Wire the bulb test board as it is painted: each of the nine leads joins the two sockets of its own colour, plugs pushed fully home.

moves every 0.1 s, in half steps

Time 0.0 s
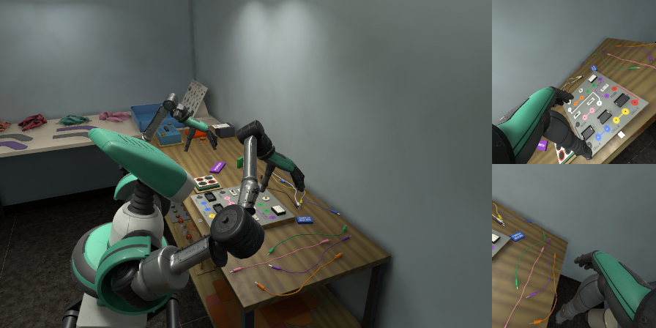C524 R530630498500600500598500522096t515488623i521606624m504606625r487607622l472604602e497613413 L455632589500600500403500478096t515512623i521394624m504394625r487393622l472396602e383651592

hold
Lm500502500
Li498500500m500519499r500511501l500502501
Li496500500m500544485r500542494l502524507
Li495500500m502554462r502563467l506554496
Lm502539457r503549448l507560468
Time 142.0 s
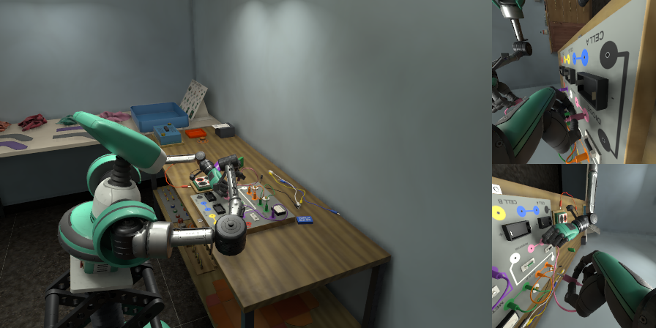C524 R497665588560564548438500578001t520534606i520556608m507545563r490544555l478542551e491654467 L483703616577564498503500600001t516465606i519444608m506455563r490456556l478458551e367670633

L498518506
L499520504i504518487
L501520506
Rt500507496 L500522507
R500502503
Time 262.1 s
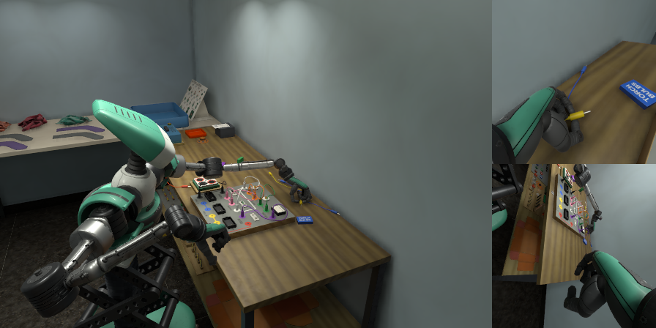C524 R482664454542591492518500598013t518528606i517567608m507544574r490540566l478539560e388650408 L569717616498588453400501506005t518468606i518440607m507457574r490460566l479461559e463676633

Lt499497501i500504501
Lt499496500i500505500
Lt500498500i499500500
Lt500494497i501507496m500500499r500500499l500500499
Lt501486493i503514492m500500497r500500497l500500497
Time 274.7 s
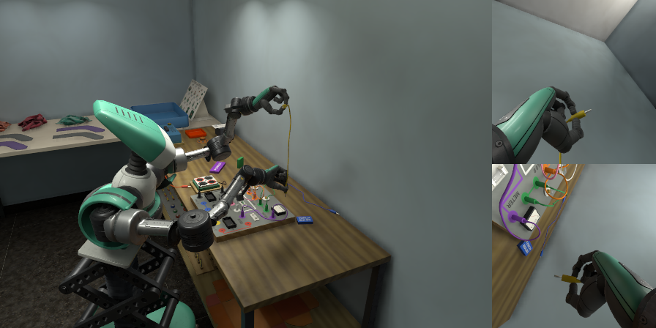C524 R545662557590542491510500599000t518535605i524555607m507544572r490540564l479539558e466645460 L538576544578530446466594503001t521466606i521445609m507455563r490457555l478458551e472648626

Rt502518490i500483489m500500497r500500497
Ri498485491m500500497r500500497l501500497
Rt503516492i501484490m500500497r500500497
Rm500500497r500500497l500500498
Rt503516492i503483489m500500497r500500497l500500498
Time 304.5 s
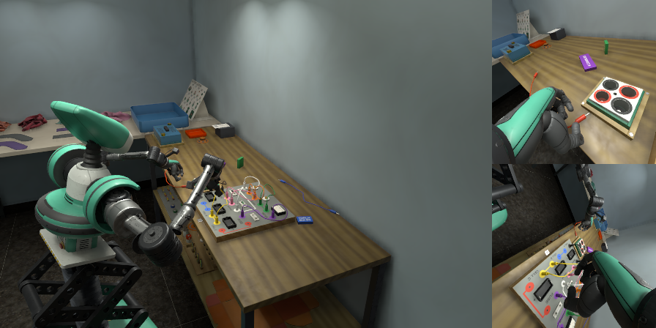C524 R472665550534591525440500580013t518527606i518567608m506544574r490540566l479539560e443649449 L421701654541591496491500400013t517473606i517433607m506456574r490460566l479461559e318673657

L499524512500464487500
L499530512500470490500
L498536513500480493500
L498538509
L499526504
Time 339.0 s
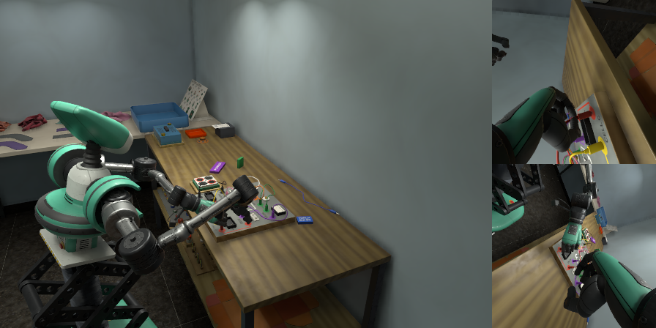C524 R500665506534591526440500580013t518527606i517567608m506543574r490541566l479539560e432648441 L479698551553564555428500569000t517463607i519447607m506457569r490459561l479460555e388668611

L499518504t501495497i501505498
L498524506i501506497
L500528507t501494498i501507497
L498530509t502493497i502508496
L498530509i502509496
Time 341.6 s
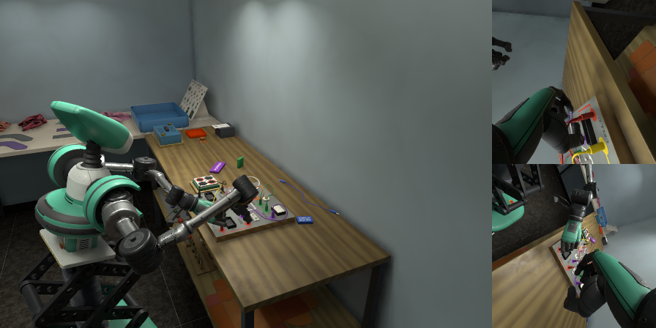C524 R500664506534591526440500580013t518527606i517567608m506543574r490541566l479539560e432649441 L477695548553564556428500569013t517473606i517433608m507456574r490459565l478460559e389666611

L480414500499500502500r500501501e504420515
L469414524495500504500e491404538
L450436553494500505500e473432565
L435462573492500507500e457470583
L426482585491498508500e446498592
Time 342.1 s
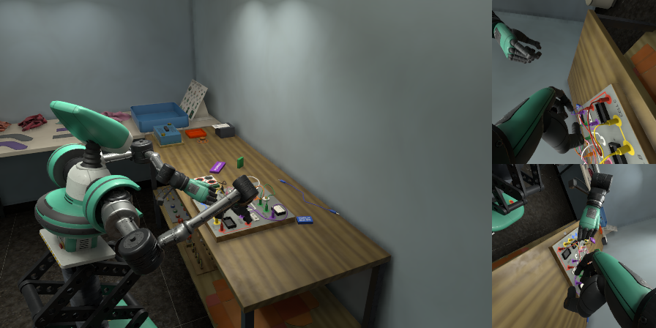C524 R500664506534590526440500580013t518527606i517567608m506543574r490541566l479539560e432648441 L467677556552567553428500569013t517473606i517433608m507456574r490460566l479461559e385649623

L424488588493498510500e437504590
L422490587494498508500e429506587
L422490587494498508500e421508581
L422492587493500510500e412510577
L422490587493500510500e404508571
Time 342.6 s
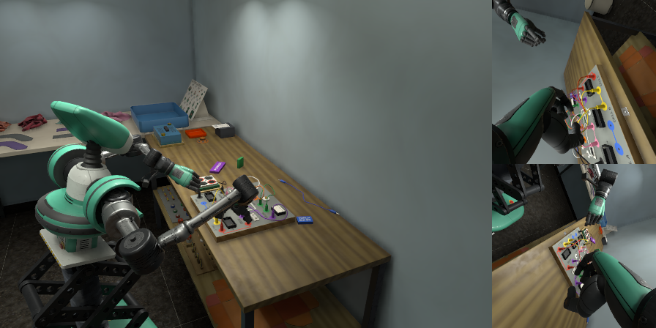C524 R500664506534590526440500580013t518527606i517567608m506543574r490541566l479539560e432648441 L450675576547573549428500569013t517473606i517433608m507456574r490460566l479461559e366651645

L422490587493498510500e397508563
L422490587494498508500e391508555
L422490587494498508500e382506547
L422492587493500510500e377508537
L427488587491500508500e371504525
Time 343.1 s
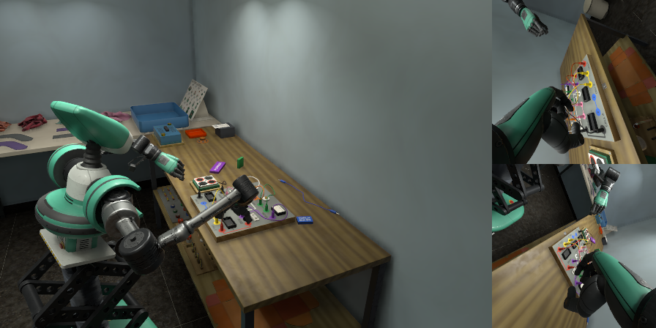C524 R500664506534590526440500580013t518527606i517567608m506543574r490541566l479539560e432648441 L428671600542579544428500569013t517473606i517433608m507456574r490460566l479461559e337652658

L429490591491498508500
L430490593493498510500
L427490590493500510500
L423490585491500508500
L419490581492500507500
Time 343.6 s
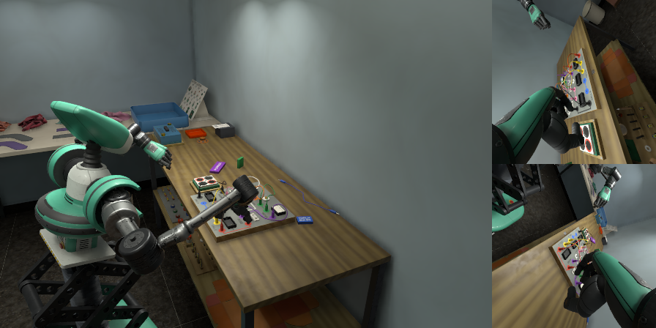C524 R500664506534590526440500580013t518527606i517567608m506543574r490541566l479539560e432648441 L411669620537584539427500569013t517473606i517433608m507456574r490460566l479461559e304653658

L417490580494498508500
L417488583493498510500
L421488585493500510500
L422490587492500507500
L426490585494500505500
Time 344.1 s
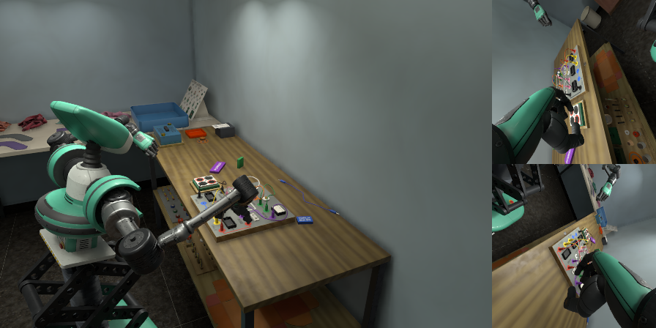C524 R500664506534591526440500580013t518527606i517567608m506543574r490541566l479539560e432648441 L389666643532589533427500569013t517473606i517433608m507456574r490460566l479461559e279649646

L431490578495498506500
L443490565
L460494547
L474498528
hold
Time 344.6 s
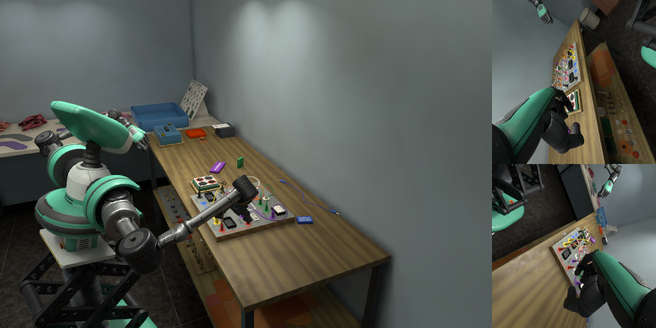C524 R500664506534591526440500580013t518527606i517567608m506543574r490541566l479539560e432648441 L376664658529590531427500568013t517473606i517433608m507456574r490460566l479461559e270647639

L498500503
hold
hold
hold
hold
B504501504
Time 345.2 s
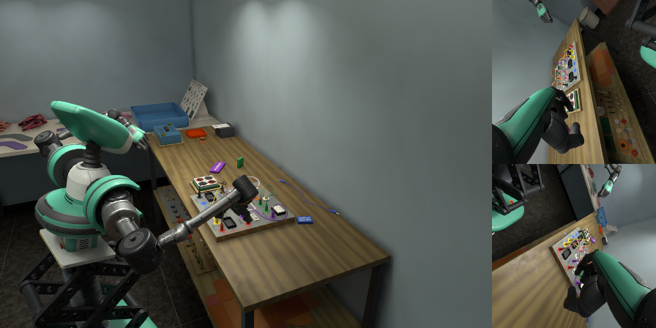C524 R500664506534591526440500580013t518527606i517567608m506543574r490541566l479539560e432648441 L375664658529590531427500568013t517473606i517433608m507456574r490460566l479461559e270647639

B510503511
B517505520
B524508528
B531510536
B536512541
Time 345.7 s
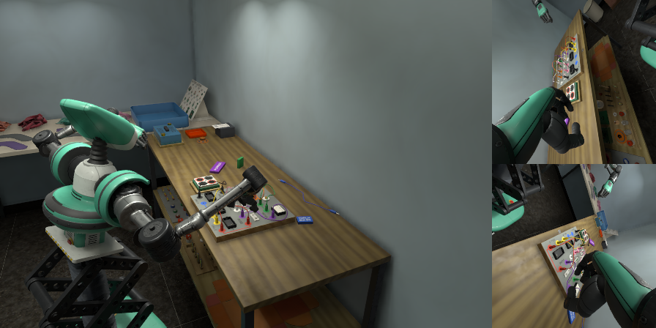C524 R506664527532590529434500575013t518527606i517567608m506543574r490541566l479539560e444648457 L370664669526590534422499562013t517473606i517433608m507456574r490460566l479461559e267647642

B539513546
B542515549
B543516551
B544516551
B542515551
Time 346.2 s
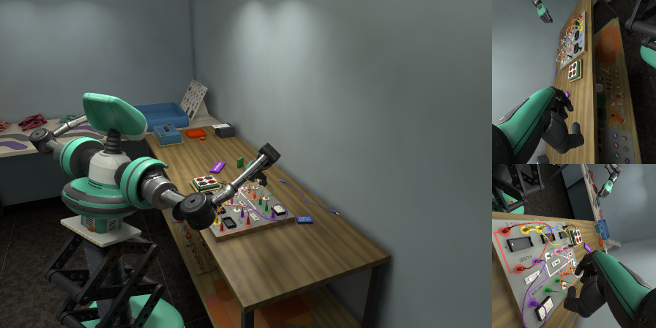C524 R515665576526591533422500562013t518527606i517567608m506543574r490541566l479539560e465648496 L356664692520591538412500548013t517473606i517433608m507456574r490460566l479461559e259647648

L498498499 B540514548
B537513544
R498498496500500500500 B533511538
B527509531
B520507524
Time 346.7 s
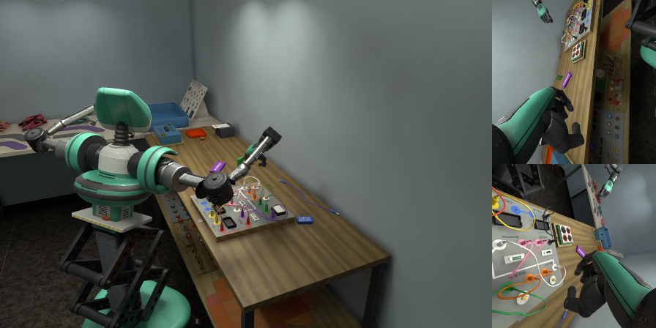C524 R515665619521591536413500550013t518527606i517567608m506543574r490541566l479539560e478648532 L341664710514591540406500534013t517473606i517433608m507456574r490460566l479461559e252647651

B513504516
B506502507
hold
hold
hold
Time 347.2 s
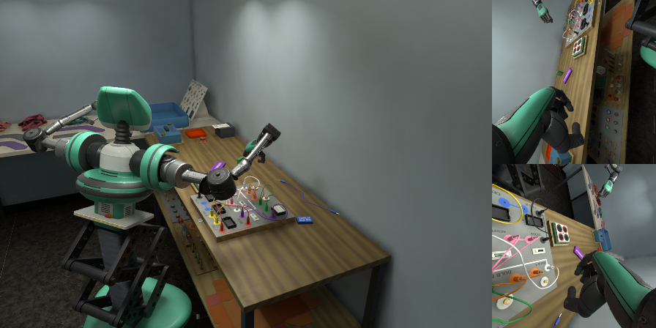C524 R514664626520591537412500548013t518527606i517567608m506543574r490541566l479539560e480648539 L337664712513590541405500531013t517473606i517433608m507456574r490460566l479461559e250647651

hold
hold
hold
hold
R508508509499504502500
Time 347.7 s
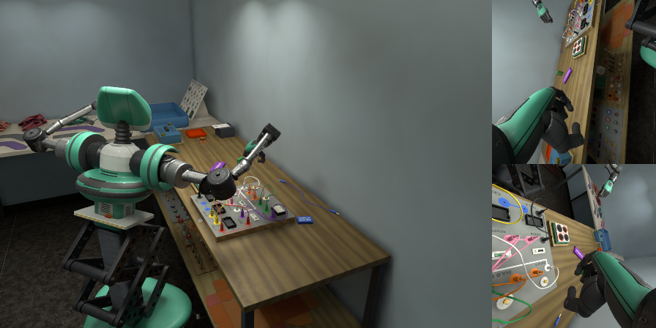C524 R514665626520591537412500548013t518527606i517567608m506543574r490541566l479539560e480648539 L337664712513590541405500531013t517473606i517433608m507456574r490460566l479461559e250647651

R519516522496508502500
R524524531492516504500
R524524531491524506500
R526524529488530509500
R525520526487532510500
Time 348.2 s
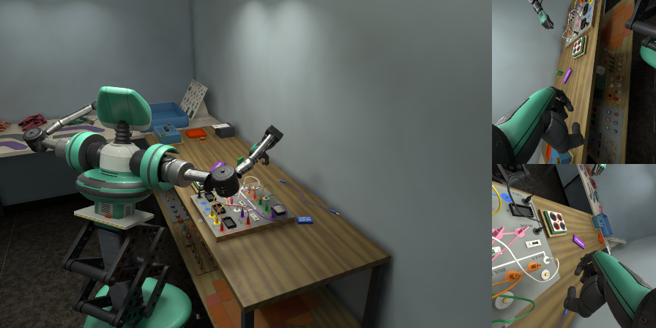C524 R520671633520594526423500563013t518527606i517567608m506543574r490541566l479539560e483648544 L337664712513590541405500531013t517473606i517433608m507456574r490460566l479461559e250647651

R524522528489534512500
R524522528489536512500
R525522526489536512500
R524520528490536513500
R524522528492536514500
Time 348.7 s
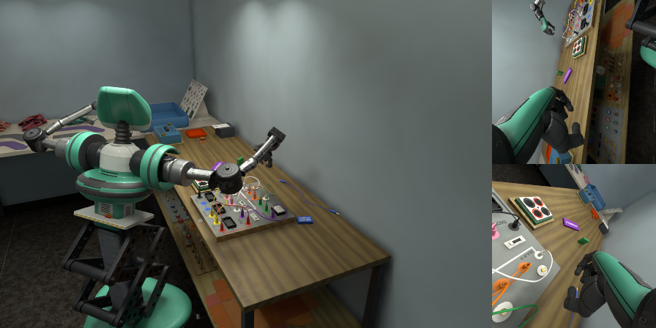C524 R527677639515598510447499584013t518527606i517567608m506543574r490541566l479539560e487649551 L337664713513590541405500531013t517473606i517433608m507456574r490460566l479461559e250647651

R524522528491534516500
R525522526492534514500
R527522528494534515500
R525522526495536516500
R524522528495536516500
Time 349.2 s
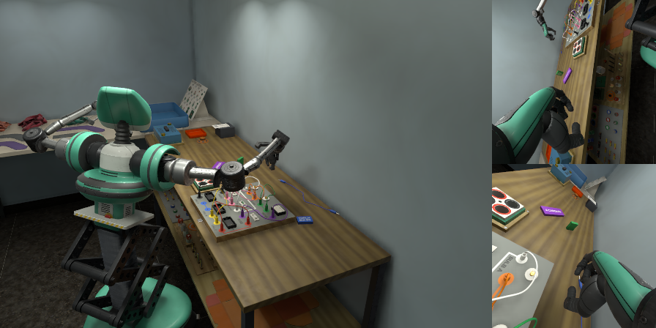C524 R533683646502600501475500597013t518527606i517567608m506543574r490541566l479539560e490651559 L337664713513590541405500531013t517473606i517433608m507456574r490460566l479461559e250647651

R524522528498534516500
R525522526498534516500
R525522526500536517500
R524522525500536517500
R524522525501534516500
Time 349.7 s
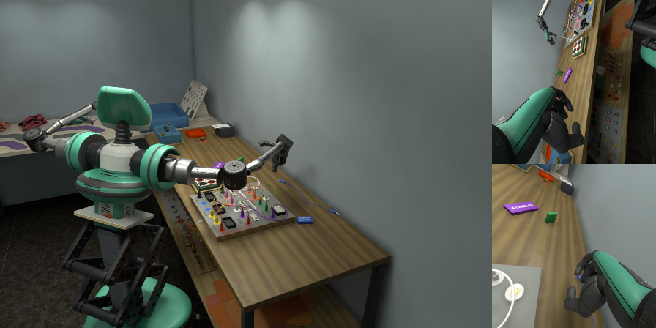C524 R538689653486599501507500600013t518527606i517567608m506543574r490541566l479539560e491653566 L337664713513590541405500531013t517473606i517433608m507456574r490460566l479461559e250647651

R525522526502534517500
R524522528502534517500
R524524525505536516500
R524524525506536515500
R524522525506536515500
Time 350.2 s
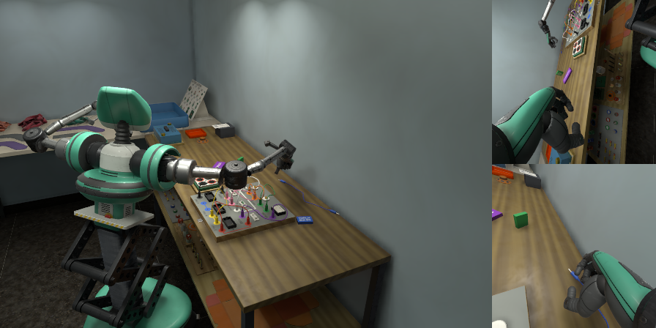C524 R544694660474596510534500594013t518527606i517567608m506543574r490541566l479539560e492655571 L337664713513590541405500531013t517473606i517433608m507456574r490460566l479461559e250647651

R522522527506534515500
R524524525508534516500
R525524526509536514500e500500510
R524526528510536513500e502502511
R526532529510532510500
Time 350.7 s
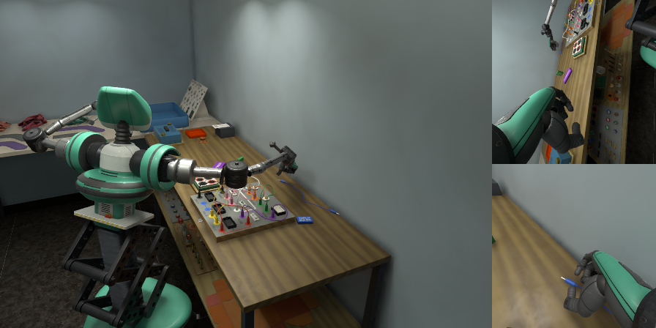C524 R550700667467591526562500579013t518527606i517567608m506543574r490541566l479539560e493656575 L337664713513590541405500531013t517473606i517433608m507456574r490460566l479461559e250647651

R524544528508524509500
R519546522506514505500
R510540513
R505522504
R500506500
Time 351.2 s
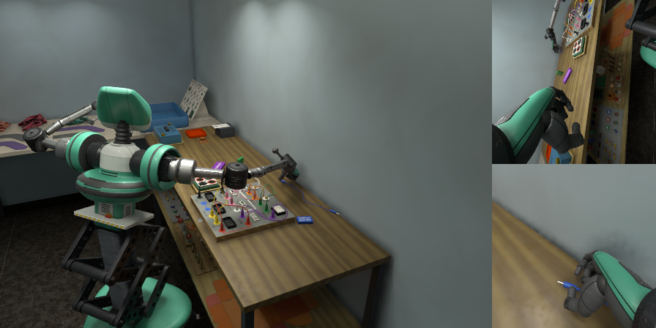C524 R554710672466588533570500571013t518527606i517567608m506543574r490541566l479539560e492660581 L337664713513591541405500531013t517473606i517433608m507456574r490460566l479461559e250647651

hold
hold
R500500500
hold
hold
R497500500
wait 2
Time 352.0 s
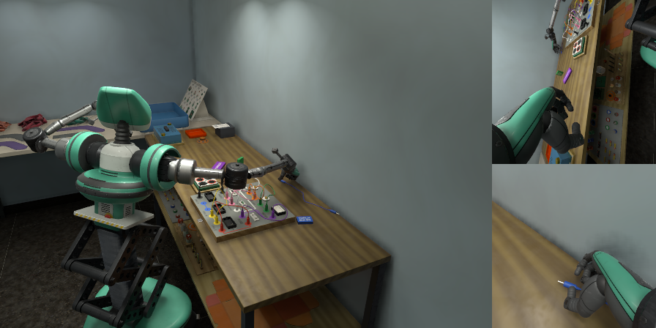C524 R553710672467588533570500571013t518527606i517567608m506543574r490541566l479539560e492660580 L337664713513590541405500531013t517473606i517433608m507456574r490460566l479461559e250647651

R500498500
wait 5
R498512499
R500526497
R500532497499500502500
R500528497
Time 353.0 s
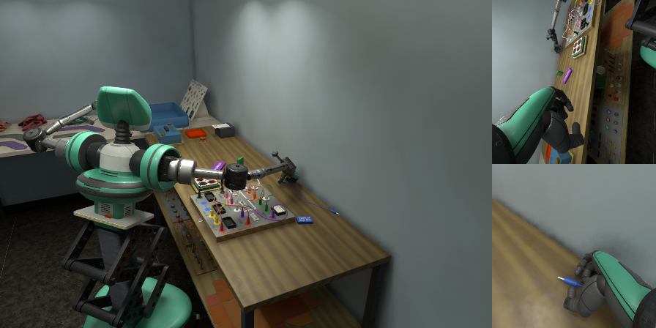C524 R553715672466588533570500571013t518527606i517567608m506543574r490541566l479539560e492662581 L337664713513590541405500531013t517473606i517433608m507456574r490460566l479461559e250647651

R498522499
R498516499
R500508500
hold
Ri500499500
R500506500t499500500
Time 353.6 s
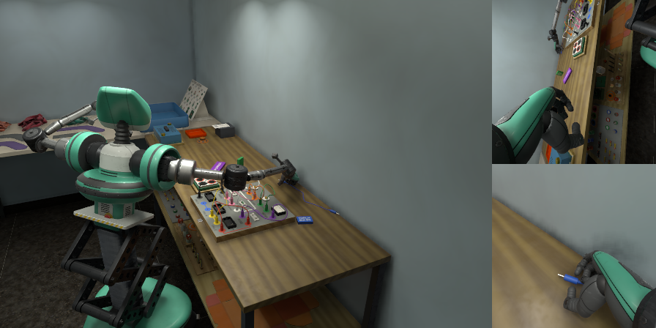C524 R553717672466588533570500571013t518527606i517567607m506543574r490541566l479539560e492663582 L337664712513590541405500531013t517473606i517433608m507456574r490460566l479461559e250647651

Rt499503500i500497500
Rt499505500i500495500
hold
Ri501495500
Ri501496501
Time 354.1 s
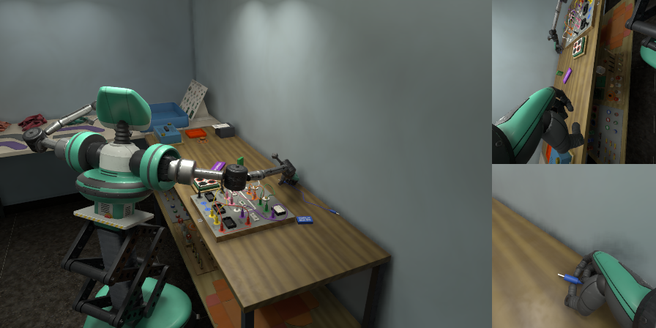C524 R553717672466588533570500571006t518531606i518561607m507543574r490541566l479539560e492663582 L337664712513590541405500531013t517473606i517433608m507456574r490460566l479461559e250647651

Rt500502501i501496501
Rt499503500i500495500
Rt500503500i500495500
Ri499500500
Rt500506497i501494496m500500499r500500499l500500499
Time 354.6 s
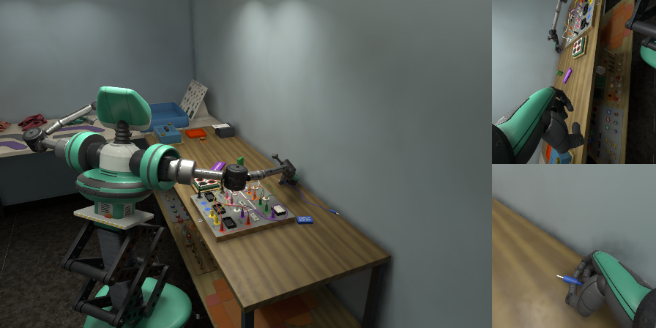C524 R553717672466588533570500571002t518533606i518557608m507543574r490541566l479539560e492663582 L337664712513590541405500531013t517473606i517433608m507456574r490460566l479461559e250647651

Rt501513493i503488492m500500497r500500497l501500497
Rt502517490i504483489
Rm500500497r500500497l501501497
Rt502517491i504483490m500500497r500500497l501500497
Rm500500497r500500497l500500498
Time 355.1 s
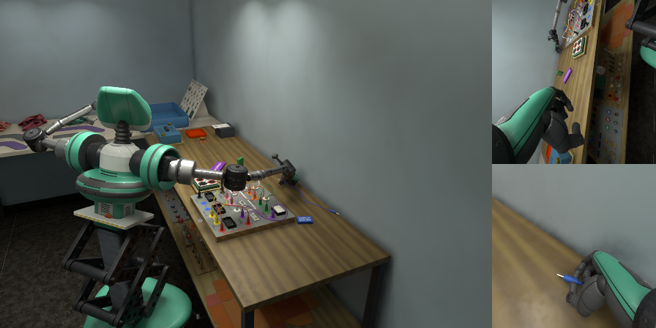C524 R553717672466588533570500571000t518535605i519556607m507544570r490540561l479539555e492663582 L337664712513590541405500531013t517473606i517433608m507456574r490460566l479461559e250647651

Rm500500497r500500497l500500498
hold
Rm500500497r500501497l500501498
R498502499 Lt500503500i500497500
R498488499m500500497l500501498 Lt499508501i499492500
R497468500500498500500t502517490r499501499 Lt499507500
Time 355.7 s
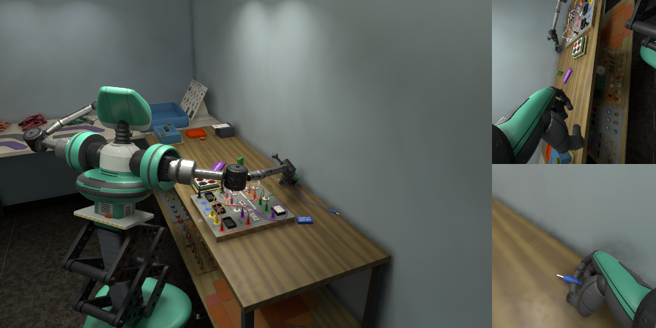C524 R553716672466588533570500571000t518535606i519556607m507544564r490541557l479541552e492663581 L337664713513591541405500531021t517478607i517428608m507456574r490460566l479461559e250647651

R493436500504496495500t501515491i503485490m500501498r499501499l500501499
R486416499508492493500t501511494i502489493m500501498r500501498l500501499
R477414500515484486500t501507497i502492496
R469428502520476483500m500501499r500501499
R464438501524474481500t502509495i498492495
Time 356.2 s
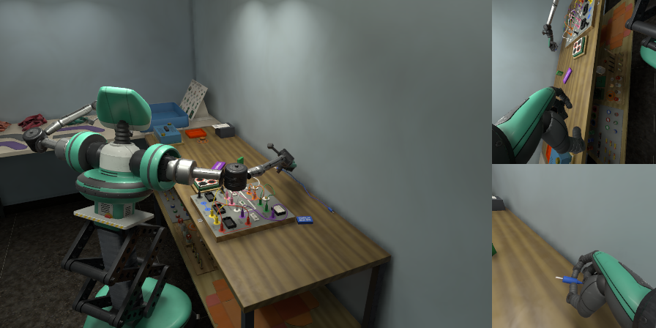C524 R548697672471587539559485579001t517535606i521556608m507545562r490543555l478542551e492658573 L337664712513590541405500531025t516480606i516425608m507456574r490460566l479461559e250647651

R460442503526474482500t502511494i500490494
R456442502526474485500t503513493i501488493m500500501
R456444502528472486500t503515491i500486491
R456444502528472486500t503516490i501485490
R456446502528474489500t503518489i504484489
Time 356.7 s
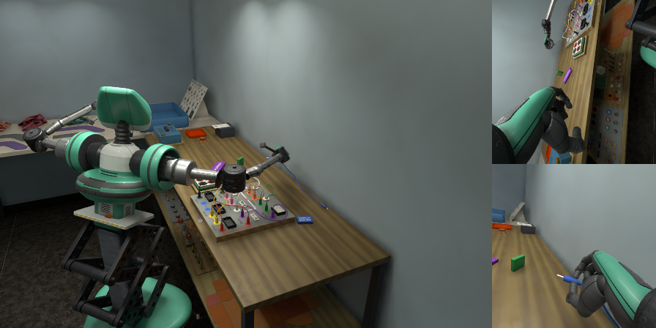C524 R538684673472581551538460583000t518535606i519556608m507545563r490543555l478542551e491655564 L337664713513590541405500531025t516480606i516425608m507456574r490460566l479461559e250647651

R456446502530474490500
R457448500529474492500
R466458502522480494500
R476472502515486496500
R483480502512488497500t502516491i503485490
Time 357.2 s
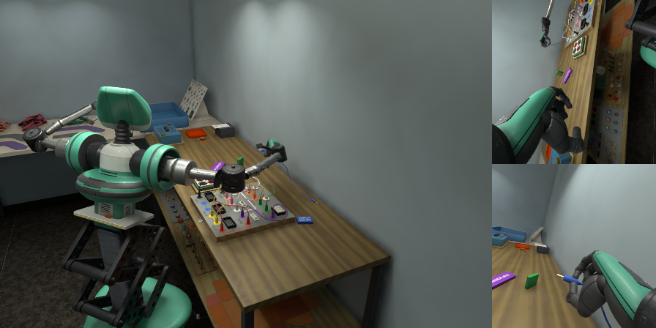C524 R528671674467571562519440578000t518535606i519556608m507545563r490543555l478542551e490653560 L337664713513590541405500531025t516480606i516425608m507456574r490460566l479461559e250647651

R483480502511488498500t502511494i503489493m500500499
R482480501511490498500t501507496i501493496l500501500e500508503
R476472502517486498500e502522501
R467462500522480497500e498542506
R460448500530476497500e499554514
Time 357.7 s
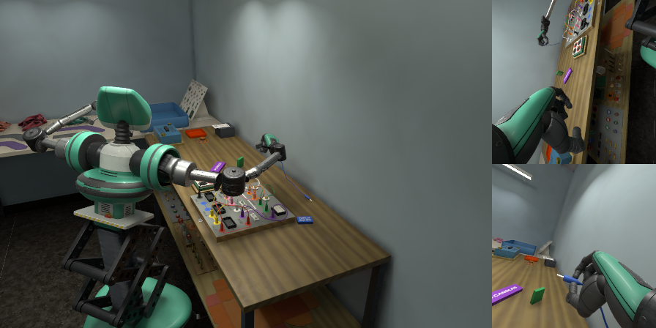C524 R521664675460562567507429570001t518535606i519556608m507545562r490543555l478543550e490657561 L337664713513590541405500531025t516480606i516425608m507456574r490460566l479461559e250646651

R458446499531474498500t501508496i502491495m500500501l501499500e496562519
R457442500533474500500t501510495i502490494e496564532
R459444502532474501500t502512494i503488493e495566546
R463444502530474503500i503489493e494558555
R468446503528476503500t501507497i501493496m500500499e493548560
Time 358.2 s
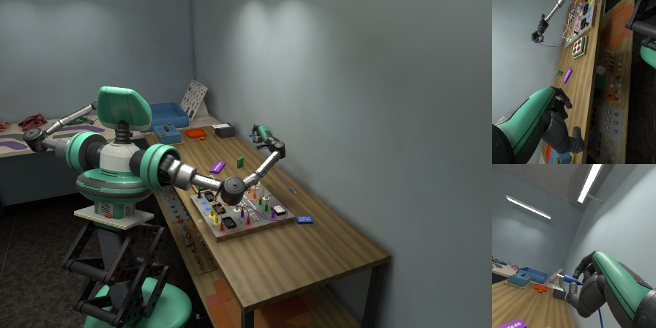C524 R510649676444543571494412548001t518535606i519556608m507545563r490543555l478542550e489673570 L337664712513590541405500531025t516480606i516425608m507456574r490460566l479461559e250647651

R476456502522480504500e494536555
R484464501516486505500e492526547
R490470500512490504500t501508496e494516538
R493472500509492502500e496508532
R496472499507494500500e500504527
